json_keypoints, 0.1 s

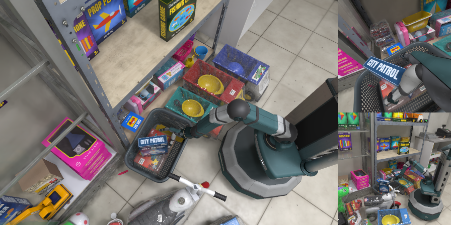R 671 -126 352, 71 43 -56, 29 -90 -33, 96, tips 4 -2 124, 25 133 109, 4 140 113. Camera 704 330 1713, -6 -43 -90, -99 12 0
{"arm": {"points": [586.0, -178.0, 418.9, 653.9, -74.1, 370.5, 687.6, -178.4, 332.7], "thumb": [3.6, -1.6, 123.8], "index": [25.0, 132.5, 108.6], "middle": [3.6, 139.6, 113.3]}}

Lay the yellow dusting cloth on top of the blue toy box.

{"arm": {"points": [573.1, -193.5, 455.1, 634.1, -91.9, 394.1, 670.9, -197.9, 364.6], "thumb": [4.7, -4.2, 123.3], "index": [24.7, 132.0, 109.4], "middle": [3.9, 139.6, 113.3]}}
